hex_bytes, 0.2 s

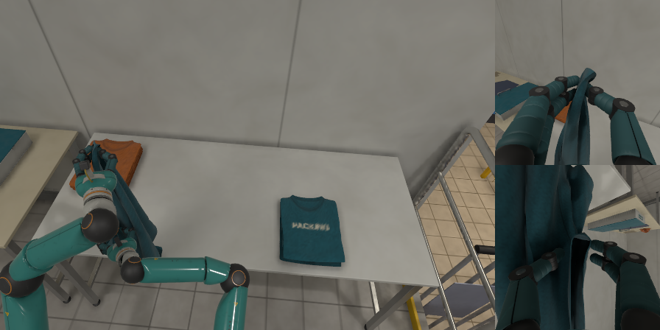R -419 992 556, -55 42 72, -79 1 -61, 38, tips 0 -28 145, 12 27 147, -12 27 146. L -375 613 577, -37 3 93, 93 0 37, 0, tips 0 13 145, 12 -5 146, -12 -3 148. Base. Camera 1332, 3 74 67, 100 -4 0

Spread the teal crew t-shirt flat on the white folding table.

7EA7FE813800800800B6B8008188058007EE7FF8007EF7FF800800800800800800FFF800800800800800800800800800800800800
